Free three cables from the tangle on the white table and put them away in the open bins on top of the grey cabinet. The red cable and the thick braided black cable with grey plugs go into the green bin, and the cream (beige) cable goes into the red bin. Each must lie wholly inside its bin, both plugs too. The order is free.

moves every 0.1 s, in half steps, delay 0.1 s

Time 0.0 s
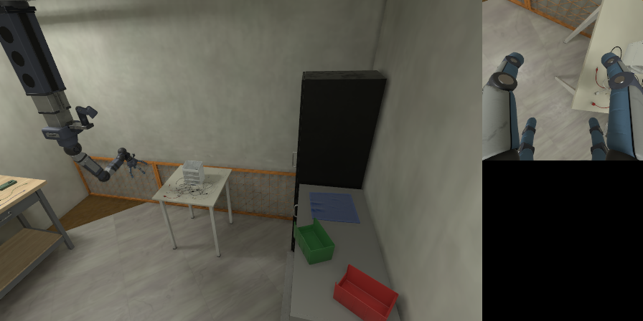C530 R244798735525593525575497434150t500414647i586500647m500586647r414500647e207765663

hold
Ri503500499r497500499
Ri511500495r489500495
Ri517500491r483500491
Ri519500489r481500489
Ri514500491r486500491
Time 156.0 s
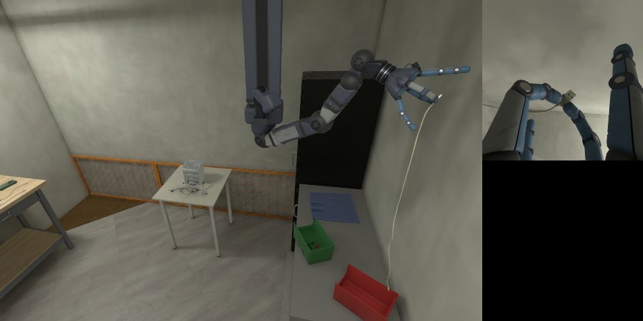C530 R641564426565539435447462424009t500487632i601500640m500512632r411500645e578600487

hold
hold
hold
hold
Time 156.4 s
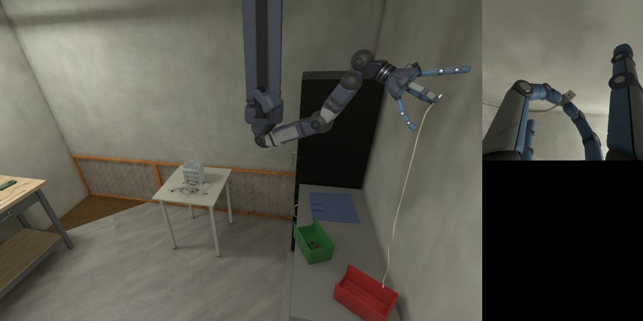C530 R641564426565539435447462424009t500487632i601500640m500512632r411500645e578600487

hold
hold
hold
hold
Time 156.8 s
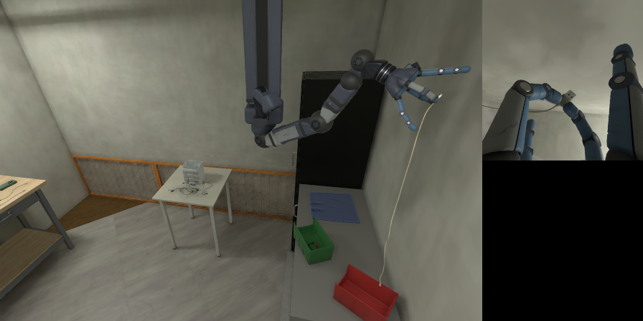C530 R641564426565539435447462424009t500487632i601500640m500512632r411500645e578600487

hold
hold
hold
hold
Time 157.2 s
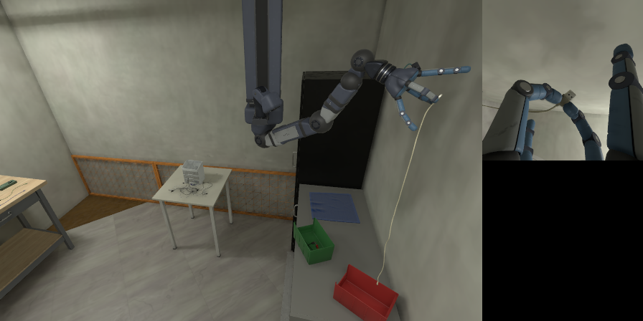C530 R641564426565539435447462424009t500487632i601500640m500512632r411500645e578600487

Rm499488492
hold
hold
hold
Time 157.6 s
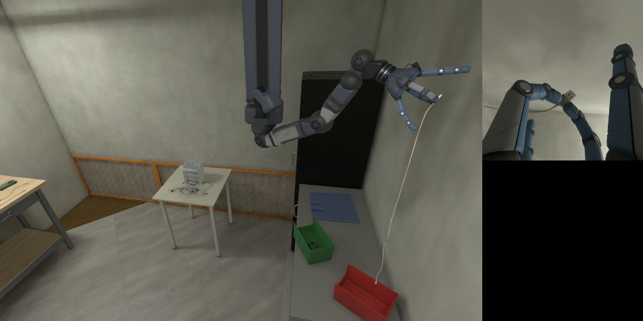C530 R641564426565539435447462424009t500487632i601500640m500512632r411500645e578600487

hold
hold
hold
hold
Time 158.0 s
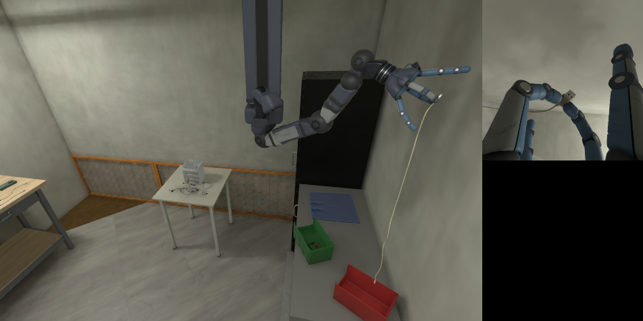C530 R641564426565539435447462424009t500487632i601500640m500512632r411500645e578600487

hold
hold
hold
hold
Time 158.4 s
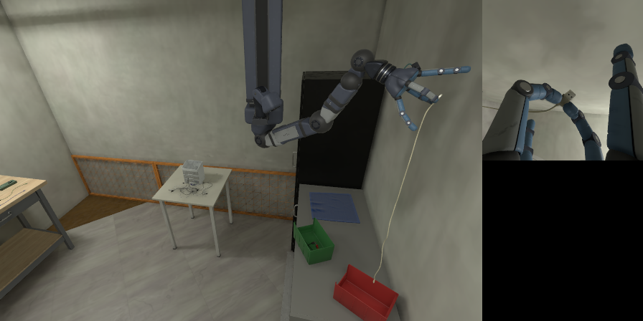C530 R641564426565539435447462424009t500487632i601500640m500512632r411500645e578600487

hold
hold
hold
hold
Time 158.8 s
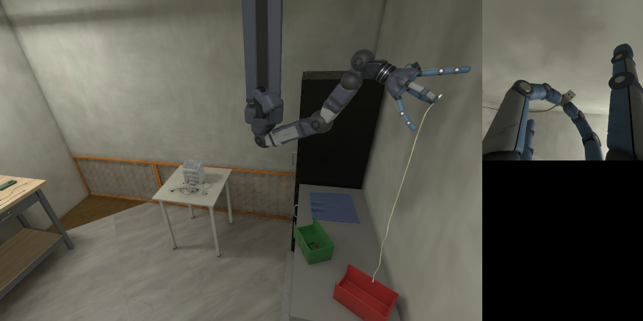C530 R641564426565539435447462424009t500487632i601500640m500512632r411500645e578600487

hold
hold
hold
hold
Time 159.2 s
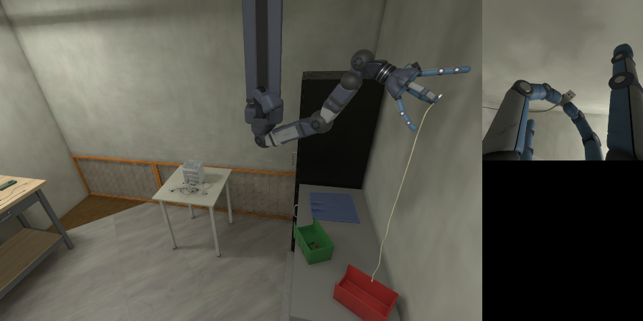C530 R641564426565539435447462424009t500487632i601500640m500512632r411500645e578600487

hold
hold
hold
hold
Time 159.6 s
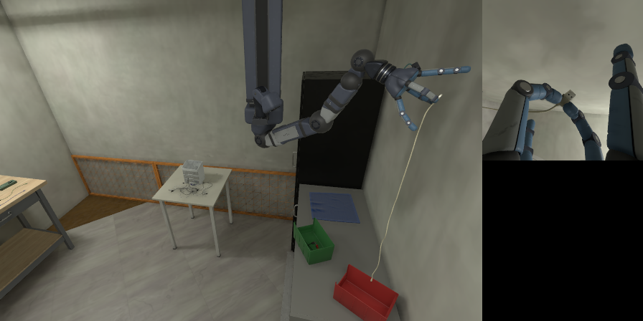C530 R641564426565539435447462424009t500487632i601500640m500512632r411500645e578600487

hold
hold
hold
hold
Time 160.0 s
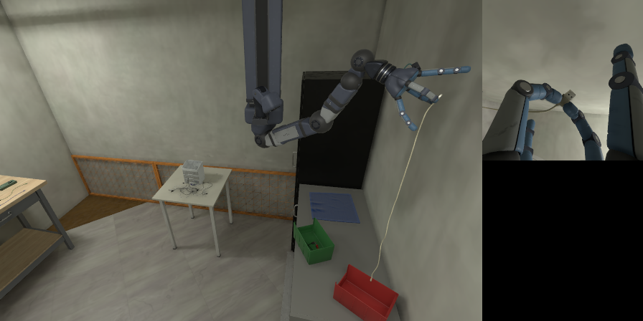C530 R641564426565539435447462424009t500487632i601500640m500512632r411500645e578600487

R500502500
R500510500e500510500
R500518500e500518500
R500526500e499524501
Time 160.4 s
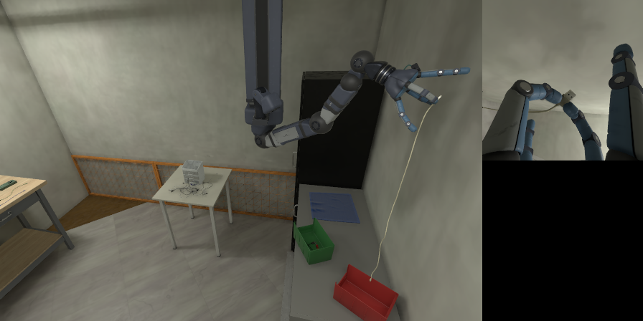C530 R641566426565539435447462424009t500487632i601500640m500512632r411500645e579601487

R500532500e499532501
R500540500e500540500
R500544500e503548497
R500550500e505554494
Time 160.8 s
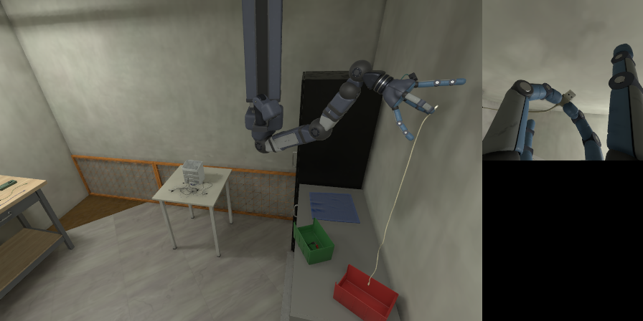C530 R641574426565539435447462424009t500487632i601500640m500512632r411500645e579608487

R500544500e503546497
R500538500e500538500
R500538500e500536500
R500540500e500540500
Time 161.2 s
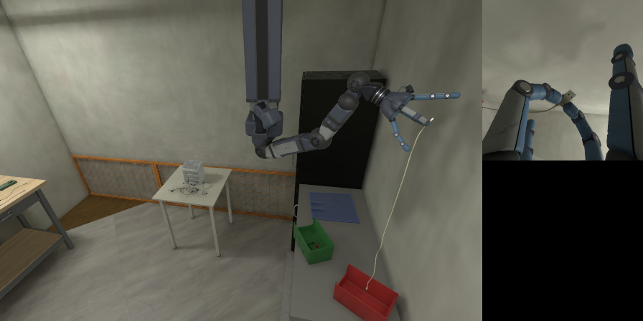C530 R641583426565539435447462424009t500487632i601500640m500512632r411500645e579618486

R500538500e499536501
R500538500e499538501
R500542500e500542500
R500544500e501544499
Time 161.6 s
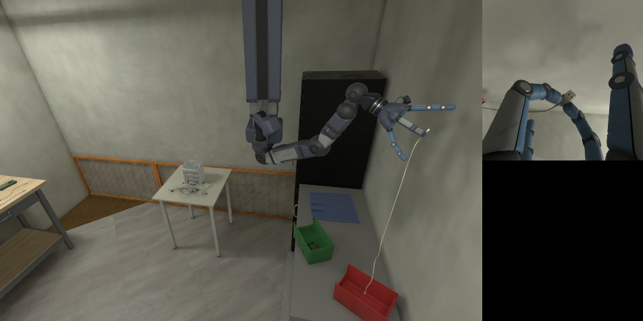C530 R641592426565539435447462424009t500487632i601500640m500512632r411500645e579627486

R500542500e500542500
R500538500e499538501
R500540500e500540500
R500540500e500540500
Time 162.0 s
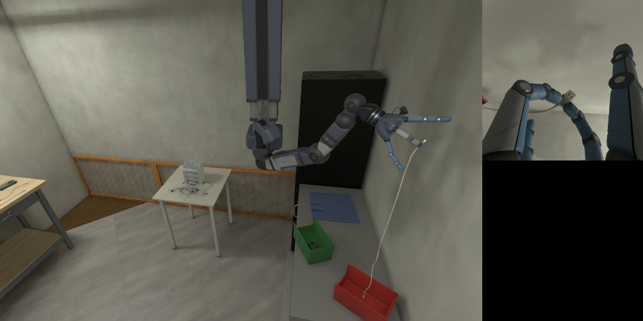C530 R641601426565539435447462424009t500487632i601500640m500512632r411500645e579636486

R500540500e500538500
R500538500e499538501
R500540500e500540500
R500540500e500540500
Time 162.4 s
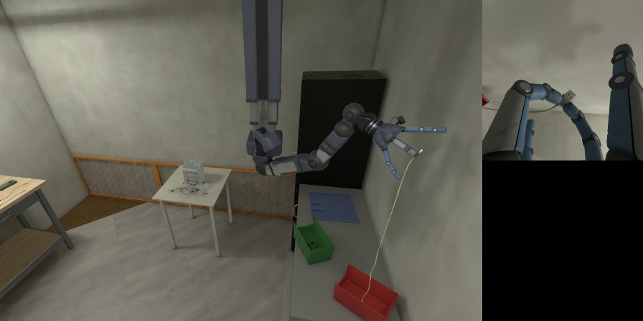C530 R641610426565539435447462424009t500487632i601500640m500512632r411500645e579645486

R500538500e499538501
R500538500e499538501
R500542500e500542500
R500542500e500542500
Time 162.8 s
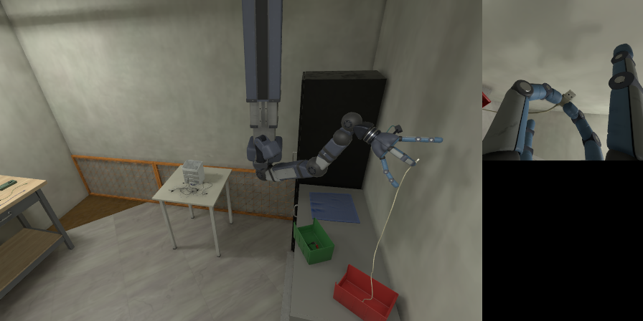C530 R641619426565539435447462424009t500487632i601500640m500512632r411500645e579654486

R500542500e500544500
R500540500e500540500
R500540500e500540500
R500540500e500540500
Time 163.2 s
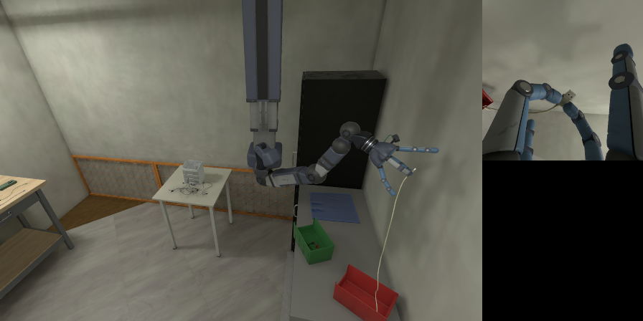C530 R641628426565539435447462424009t500487632i601500640m500512632r411500645e579663486

R500540500e500540500
R500538500e499538501
R500538500e499536501
R500536500e497534503
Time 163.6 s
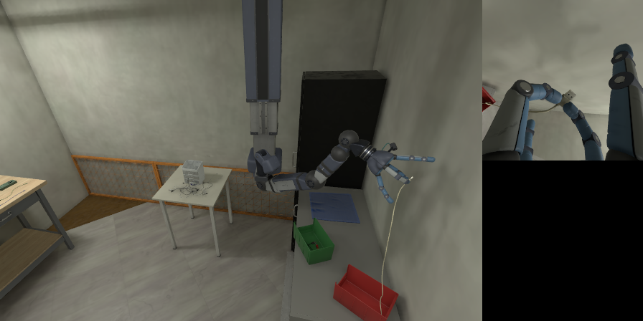C530 R641637426565539435447462424009t500487632i601500640m500512632r411500645e579672486

R499528501e495526506
R499520501e496518504
R500514500e499512501
hold
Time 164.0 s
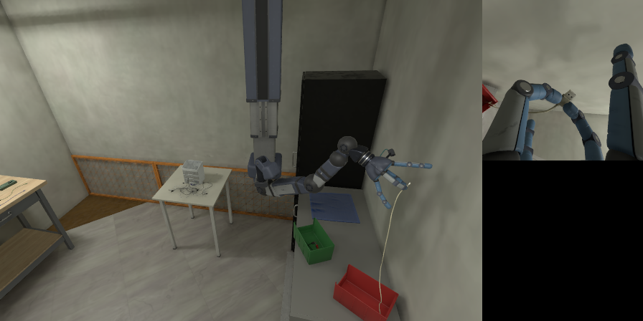C530 R641643426565539435447462424009t500487632i601500640m500512632r411500645e578678487

hold
hold
hold
hold
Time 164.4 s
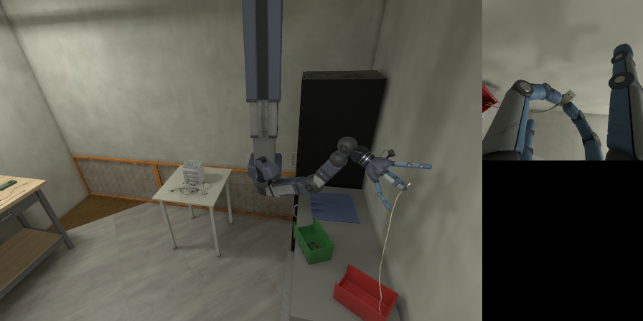C530 R641643426565539435447462424009t500487632i601500640m500512632r411500645e578678487

hold
hold
hold
hold
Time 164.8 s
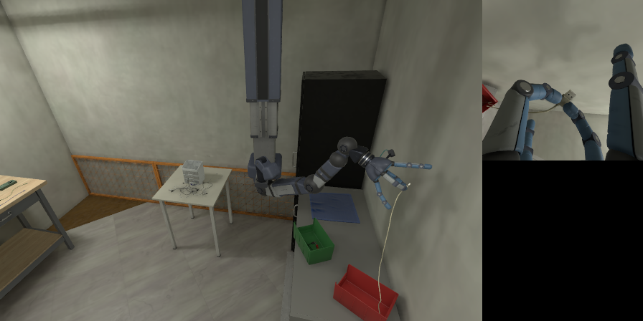C530 R641643426565539435447462424009t500487632i601500640m500512632r411500645e578678487

hold
hold
hold
hold
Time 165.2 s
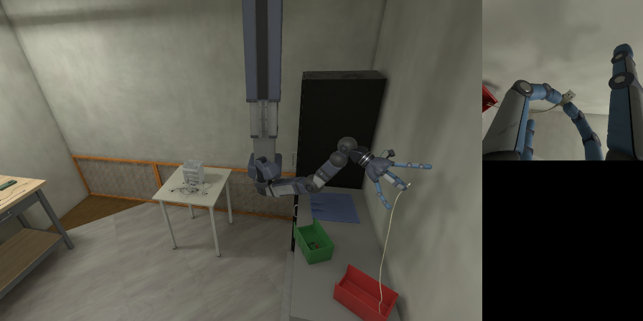C530 R641643426565539435447462424009t500487632i601500640m500512632r411500645e578678487

hold
hold
R499502499499500501500
R497512497492494512500
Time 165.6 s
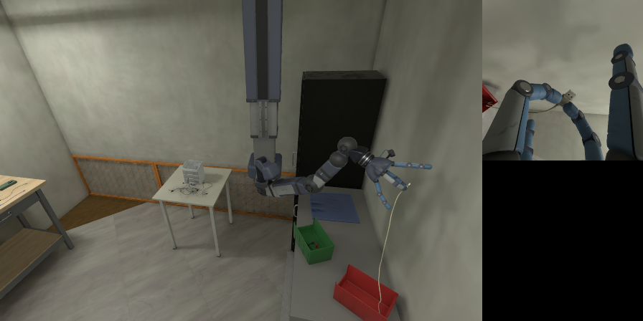C530 R641643426565539435447462424009t500487632i601500640m500512632r411500645e578678487

R496526496484488524500
R495546493477478541500
R492560491471470557500
R491568492468464566500
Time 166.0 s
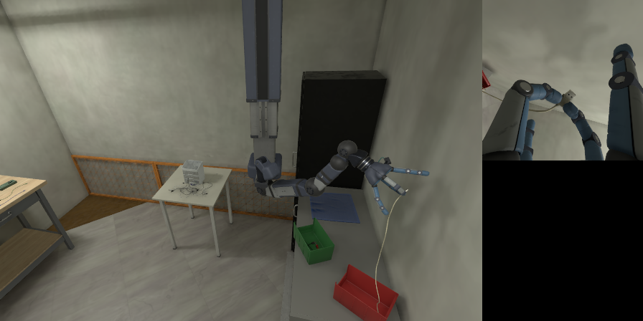C530 R640650425563545437468441426009t500487632i601500640m500512632r411500645e579681486

R490570491470460570500
R491572489473456570500
R491574489477454568500
R491582492482452565500
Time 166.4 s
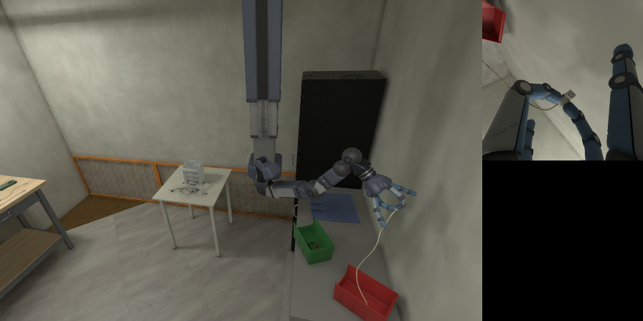C530 R638666423554562444526424441009t500487632i601500640m500512632r411500645e579684484

R493588493486450560500
R495594493487454550500
R497594495489460539500
R497598497492466530500
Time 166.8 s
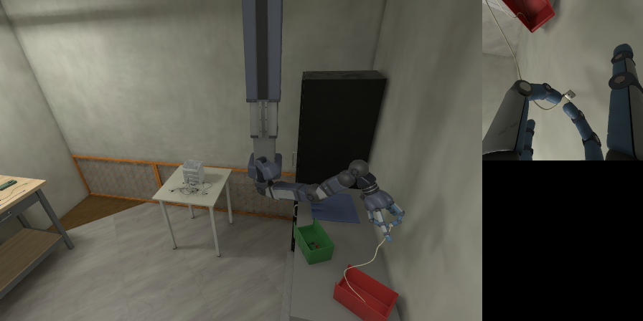C530 R636687421543577453572439467009t500487632i601500640m500512632r411500645e580688482

R499598499494472524500
R500598500494474522500
R501596499493474520500
R501598499494472519500
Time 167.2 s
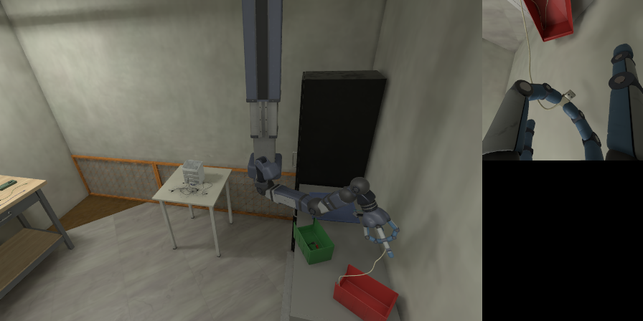C530 R636708421539582458587453488009t500487632i601500640m500512632r411500645e583706478

R500598500494472519500
R499598499488474513500
R500598500481474507500
R499596501481474507500
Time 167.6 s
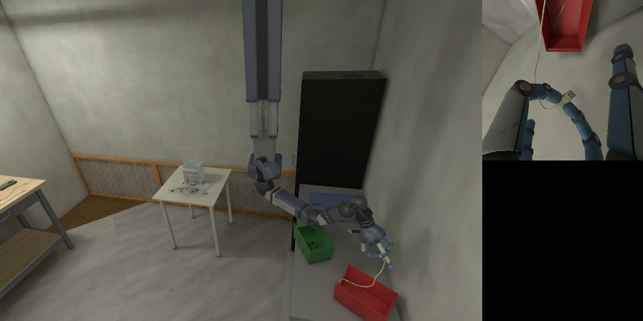C530 R636730421538583459592463510009t500487632i601500640m500512632r411500645e583726478

R499590501486476509500
R500590497500478518500
R500592497510480528500
R497586497513486525500
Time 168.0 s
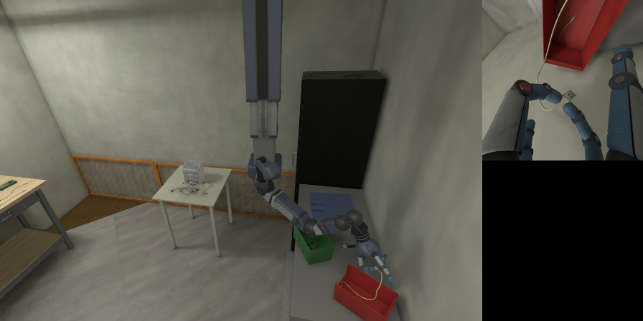C530 R636750421536585461592474529009t500487632i601500640m500512632r411500645e580744480

R494582500509492516500
R492580500508496509500
R494578500506498505500
R494574500
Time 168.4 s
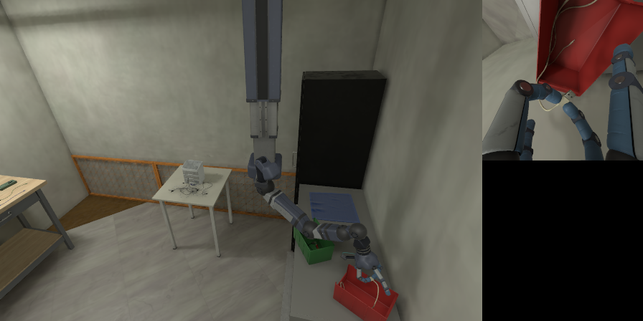C530 R634769421528591470593483533009t500487632i601500640m500512632r411500645e579748481

R496568502501500501500
R497560500
R499558499
R499558499
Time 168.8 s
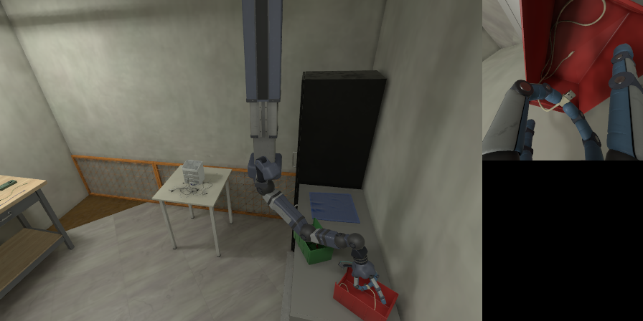C530 R633783421527592471593483533009t500487632i601500640m500512632r411500645e577755483

R500558500
R500556500
R500556500
R500548500
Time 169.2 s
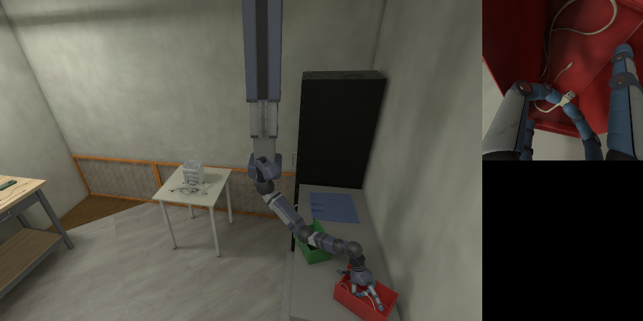C530 R633796421527592471593483533009t500487632i601500640m500512632r411500645e574761485

R500534500
R500518500
hold
hold
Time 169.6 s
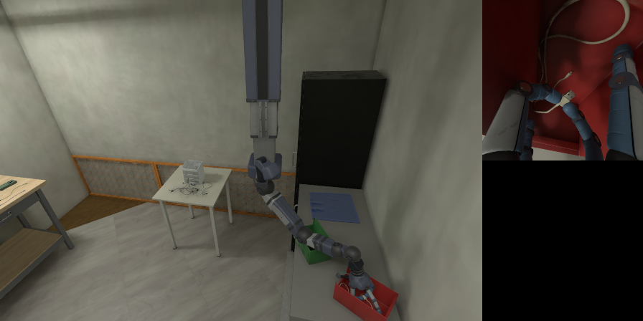C530 R633802421527592471593483533009t500487632i601500640m500512632r411500645e573764487

R500500500
hold
hold
hold
